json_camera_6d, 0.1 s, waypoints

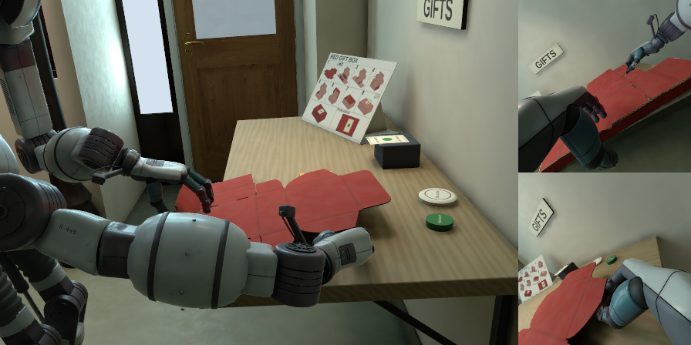R 155 141 953, -7 8 99, 99 -11 8, 11, tips 22 42 153, 29 74 155, 6 74 154. L -172 97 1121, 40 85 35, -91 39 10, 72, tips 21 -12 153, 30 -104 155, 6 -104 154. Base. Camera 517, -7 -93 -36
{"right": {"position": [0.155, 0.141, 0.953], "rotation": [-0.120, -0.991, 0.067, 0.990, -0.114, 0.081], "gripper": 0.011, "thumb": [0.022, 0.042, 0.153], "index": [0.029, 0.074, 0.155], "middle": [0.006, 0.074, 0.154]}, "left": {"position": [-0.172, 0.097, 1.121], "rotation": [0.051, 0.363, -0.931, -0.914, 0.392, 0.103], "gripper": 0.072, "thumb": [0.021, -0.012, 0.153], "index": [0.030, -0.104, 0.155], "middle": [0.006, -0.104, 0.154]}, "base": [0.000, 0.000, 0.000]}

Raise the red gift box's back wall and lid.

{"right": {"position": [0.155, 0.141, 0.954], "rotation": [-0.119, -0.990, 0.070, 0.990, -0.113, 0.078], "gripper": 0.011, "thumb": [0.022, 0.042, 0.153], "index": [0.030, 0.074, 0.155], "middle": [0.006, 0.073, 0.154]}, "left": {"position": [-0.161, 0.105, 1.123], "rotation": [0.007, 0.365, -0.931, -0.944, 0.308, 0.114], "gripper": 0.071, "thumb": [0.021, -0.011, 0.153], "index": [0.029, -0.104, 0.155], "middle": [0.006, -0.105, 0.154]}, "base": [0.000, 0.000, 0.000]}
